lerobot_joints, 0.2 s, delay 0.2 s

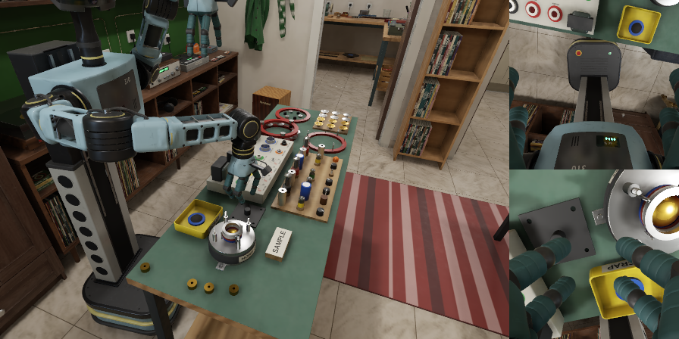R joints 100 29 -105 77 -79 82 -19, 552 -150 140, 0 -1 -100, -42 -91 1, 33, tips 19 -25 131, 19 25 131, -19 25 131, -19 -24 131. L joints 154 -6 -128 47 -18 111 -46, 412 0 510, 0 0 -100, 0 -100 0, 112, tips 19 66 131, 19 -66 131, -19 -66 131, -19 66 131. Torso joints 674. Base. Camera 702 -811 680, -14 82 -56, 98 19 3
{"right_j1.pos": 100.0, "right_j2.pos": 29.1, "right_j3.pos": -105.1, "right_j4.pos": 77.1, "right_j5.pos": -79.5, "right_j6.pos": 82.4, "right_j7.pos": -18.8, "right_grip.pos": 30, "right_thumb_x.pos": 18.6, "right_thumb_y.pos": -25.2, "right_thumb_z.pos": 131.0, "right_index_x.pos": 18.6, "right_index_y.pos": 24.5, "right_index_z.pos": 131.0, "right_middle_x.pos": -18.6, "right_middle_y.pos": 24.7, "right_middle_z.pos": 130.8, "right_ring_x.pos": -18.6, "right_ring_y.pos": -24.3, "right_ring_z.pos": 131.1, "left_j1.pos": 153.8, "left_j2.pos": -6.2, "left_j3.pos": -127.5, "left_j4.pos": 46.7, "left_j5.pos": -18.4, "left_j6.pos": 111.1, "left_j7.pos": -46.1, "left_grip.pos": 100, "left_thumb_x.pos": 18.6, "left_thumb_y.pos": 66.1, "left_thumb_z.pos": 131.0, "left_index_x.pos": 18.6, "left_index_y.pos": -66.1, "left_index_z.pos": 131.0, "left_middle_x.pos": -18.6, "left_middle_y.pos": -66.1, "left_middle_z.pos": 131.0, "left_ring_x.pos": -18.6, "left_ring_y.pos": 66.1, "left_ring_z.pos": 131.0, "t1.pos": 674.5, "forward.pos": 0.0, "left.pos": 0.0, "turn_left.pos": 0.0}

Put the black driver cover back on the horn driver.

{"right_j1.pos": 94.4, "right_j2.pos": 15.4, "right_j3.pos": -107.7, "right_j4.pos": 66.7, "right_j5.pos": -79.7, "right_j6.pos": 76.6, "right_j7.pos": 42.1, "right_grip.pos": 24, "right_thumb_x.pos": 18.6, "right_thumb_y.pos": -22.9, "right_thumb_z.pos": 131.5, "right_index_x.pos": 18.6, "right_index_y.pos": 23.1, "right_index_z.pos": 131.2, "right_middle_x.pos": -18.6, "right_middle_y.pos": 22.6, "right_middle_z.pos": 131.0, "right_ring_x.pos": -18.6, "right_ring_y.pos": -22.8, "right_ring_z.pos": 131.3, "left_j1.pos": 153.8, "left_j2.pos": -6.2, "left_j3.pos": -127.5, "left_j4.pos": 46.7, "left_j5.pos": -18.4, "left_j6.pos": 111.1, "left_j7.pos": -46.1, "left_grip.pos": 100, "left_thumb_x.pos": 18.6, "left_thumb_y.pos": 66.1, "left_thumb_z.pos": 131.0, "left_index_x.pos": 18.6, "left_index_y.pos": -66.1, "left_index_z.pos": 131.0, "left_middle_x.pos": -18.6, "left_middle_y.pos": -66.1, "left_middle_z.pos": 131.0, "left_ring_x.pos": -18.6, "left_ring_y.pos": 66.1, "left_ring_z.pos": 131.0, "t1.pos": 674.5, "forward.pos": 0.0, "left.pos": 0.0, "turn_left.pos": 0.0}
